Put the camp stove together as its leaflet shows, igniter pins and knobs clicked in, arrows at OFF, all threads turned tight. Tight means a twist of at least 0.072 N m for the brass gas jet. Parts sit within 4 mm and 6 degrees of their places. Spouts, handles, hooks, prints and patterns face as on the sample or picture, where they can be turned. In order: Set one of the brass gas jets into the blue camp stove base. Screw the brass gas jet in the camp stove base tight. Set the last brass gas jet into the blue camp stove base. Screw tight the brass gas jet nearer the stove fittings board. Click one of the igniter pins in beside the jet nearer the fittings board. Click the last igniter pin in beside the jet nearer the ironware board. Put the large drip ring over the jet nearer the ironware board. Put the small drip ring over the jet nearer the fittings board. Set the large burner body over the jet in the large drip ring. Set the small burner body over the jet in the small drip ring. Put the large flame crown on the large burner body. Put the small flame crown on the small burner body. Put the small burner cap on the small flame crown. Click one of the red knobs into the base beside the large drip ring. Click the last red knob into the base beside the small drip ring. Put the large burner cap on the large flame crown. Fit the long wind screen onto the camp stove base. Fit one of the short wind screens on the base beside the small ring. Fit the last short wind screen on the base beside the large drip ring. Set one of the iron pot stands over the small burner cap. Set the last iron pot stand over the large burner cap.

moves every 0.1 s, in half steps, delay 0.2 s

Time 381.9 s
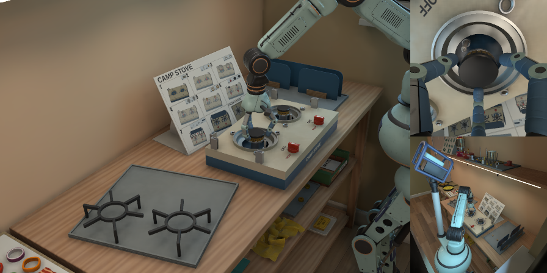C529 R537692603500600500402500519067t500459647i536521647m464520646e606578617

R506470511t500512500i490494500m510494500
R516462527499502499500
R526458545499504499500t500513500i489494500m510494500
R535458562500506500500t500513500i489494500m511494500
R543460574500510500500t500508500i490494500m510494500
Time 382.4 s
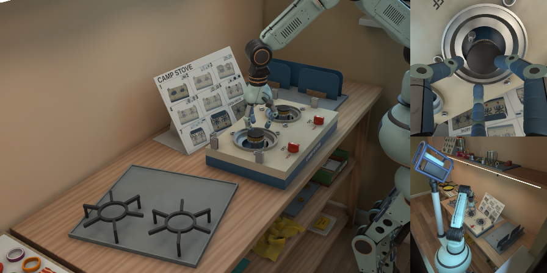C529 R539686606500600499402500520051t500467647i530517647m470517647e609574619

R547462584501514499500t500506500i495497500m505498500
R550466587501518499500t500503500i496497500m504498500
R550470587501520499500t500505498i495497498m504498498
R551472588501522499500t500501500i499499500m501500500
R551474591501522499500i499500500m501499500
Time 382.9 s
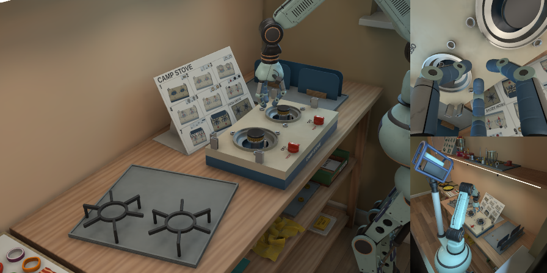C529 R551675629500600499405500532025t500480647i518510647m482511647e621562629

R550478589501520499500
R550480589501520499500
R551482591500522500500
R551486588500522500500
R553488589501522499500
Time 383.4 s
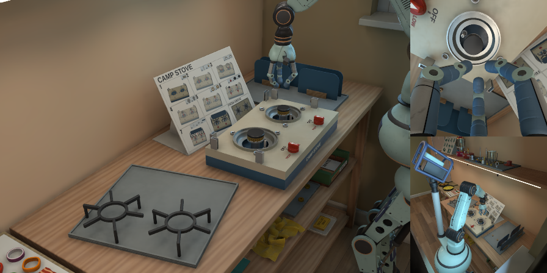C529 R565668654500600499414500551022t500481647i516510647m483509646e633555638

R551492591501520499500
R551494591501520499500
R551498591501522499500
R553502592501522499500
R551506591501520499500
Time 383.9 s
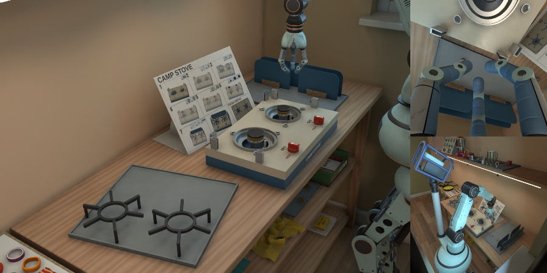C529 R580666679500600499426500567022t500481647i516510647m483509646e642552646

R553510592501522499500
R551512591501522499500
R551512591503522500500
R551516588503520500500
R551518588501518499500
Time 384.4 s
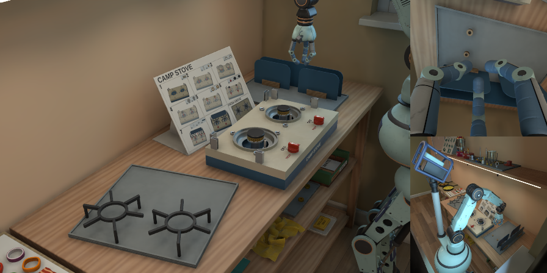C529 R593668702500600499440501580022t500481647i516510647m483509646e645553655

R551518591501518499500
R548516585501516499500
R544514575503512500500
R537512563503506500500
R528508549
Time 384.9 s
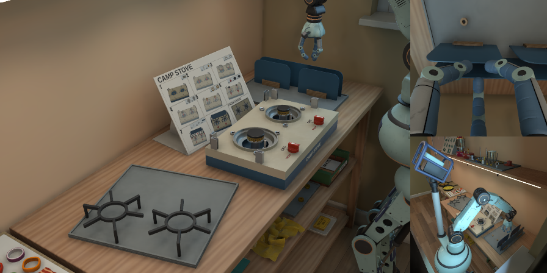C529 R608673729500600499456501590022t500481647i516510647m483509646e647559668

R518504534500502500500
R510502518
R504500510
hold
hold
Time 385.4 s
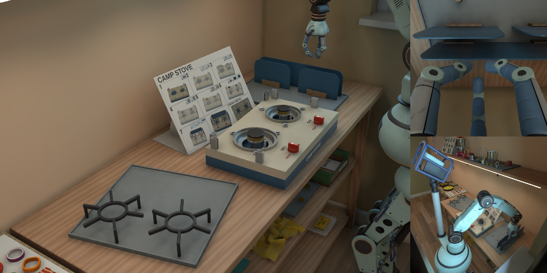C529 R614674739500600499458500591022t500481647i516510647m483509646e648563675

hold
R487504507
R476508516
R464512523501500499500
R457514528
R458522529
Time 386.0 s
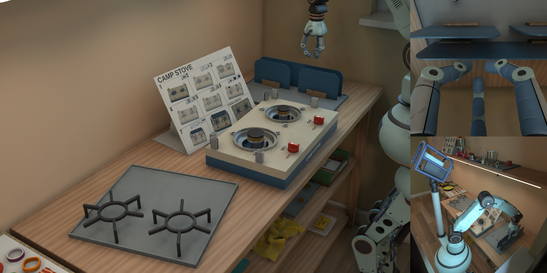C529 R611675741500600499458500591022t500481647i516510647m483509646e647565677

R461528529
R469538520
R479546513
R490544507
R497538503t500506500i496497500m504498500
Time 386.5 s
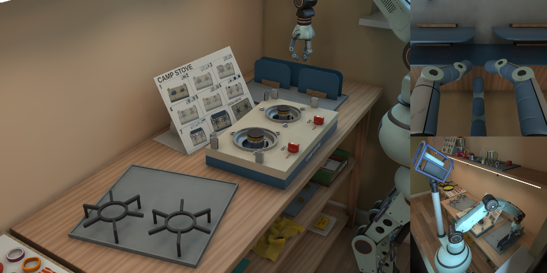C529 R601680748501600500458500591022t500481647i516510647m483509646e639574684

R500528500
R500516500t500506500i495497500m504498500
R500506500t500506500i495497500m504498500
Rt500506500i495497500m504498500
Rt500506500i495497500m504498500
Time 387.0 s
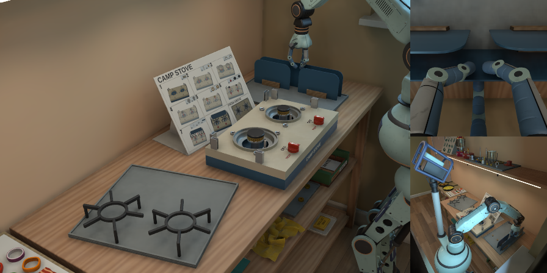C529 R599691749500600500458500591013t500487647i513507647m487508647e637580687

Rt500506500i495497500m502499500
Rt500502499i496498499
Rt500509494i489494493m511493493
Rt500516489i481489485m521487485
Rt500522485i475485478m526484479
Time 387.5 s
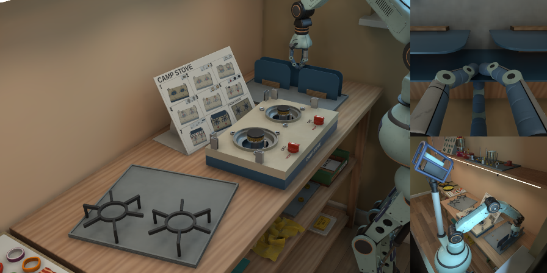C529 R599691749500600500458500591003t500492648i508504648m489507647e637579687

Rt500521487i476486480m525485481
hold
R500496500t500520487
R500494500
hold
hold
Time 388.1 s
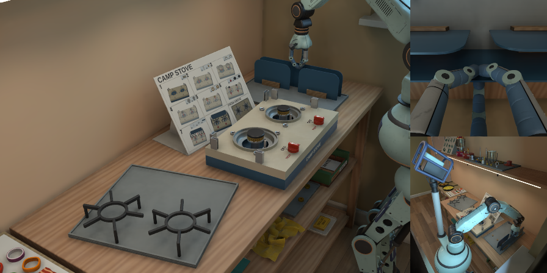C529 R599691749500600500458500591000t500494646i505503646m491506646e637580687

hold
R500486500
R500472500
R500454500
R501438499
R500420497
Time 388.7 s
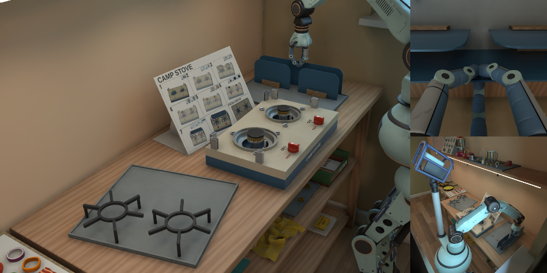C529 R599688749500600500458500591000t500494646i505503646m491506646e638578687

R498410493
R497402489500496500500
R494398486500492500500
R491398478500488500500m525485481
R487404468499484499500
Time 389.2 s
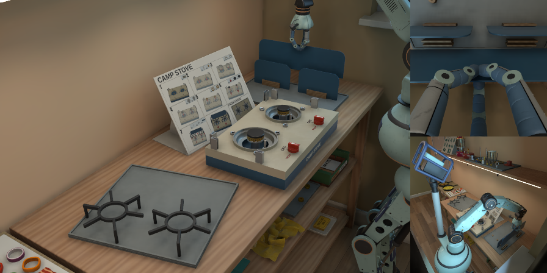C529 R599667748500600500457500590000t500494646i505503646m491506646e642569680

R482408455499476499500
R479416447500470500500
R473424435500466500500
R469436426499464499500
R463452420499466499500
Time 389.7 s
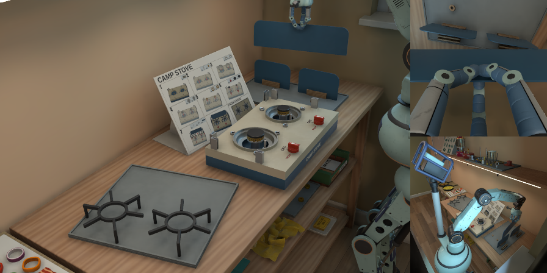C529 R595644740500600500443500583000t500494646i505503646m491506646e645560669

R460462415499466499500
R456472410499464499500
R454480409497464500500
R451488412497464500500
R447494413499464501500
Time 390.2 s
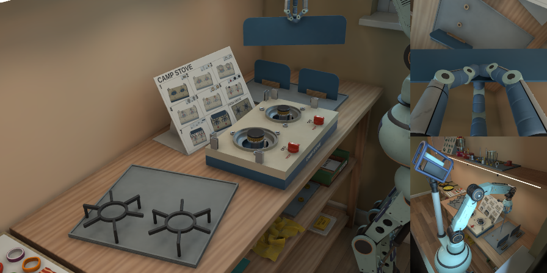C529 R584629715501600501417501556000t500494646i505503646m491506646e646553655

R444502413499464501500
R442506414497464500500
R439512419497464500500
R439520422499464501500
R440528426499464501500
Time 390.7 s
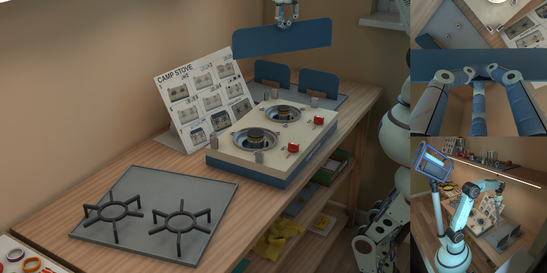C529 R570629691502600500403502525000t500494646i505503646m491506646e643552647

R439532428499464501500
R438536426497464500500
R439538428497464500500
R439542431499466501500
R441544432499466501500
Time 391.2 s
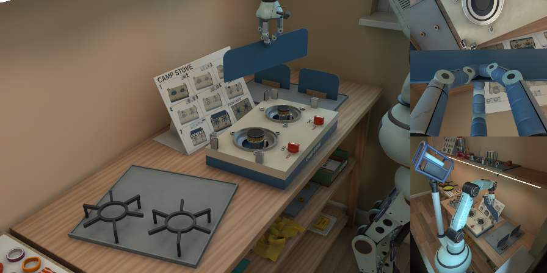C529 R553637670502600499400502490000t500494646i505503646m491506646e633556643

R442546433499470501500
R443546435499476501500
R448544442499480501500
R455540451499486501500
R468532464499492501500
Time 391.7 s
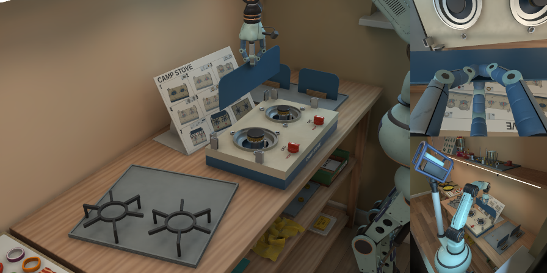C529 R537650651502600499408502462000t500494646i505503646m491506646e619565638

R480524475
R488516486
R493508493
hold
R501498499
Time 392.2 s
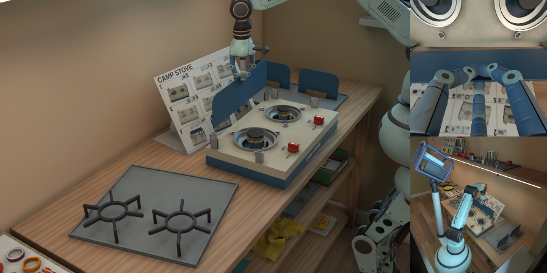C529 R529659642502600499411502455000t500494646i505503646m491506646e611573635

hold
hold
hold
R500500500506502500500
R500506497508506500500
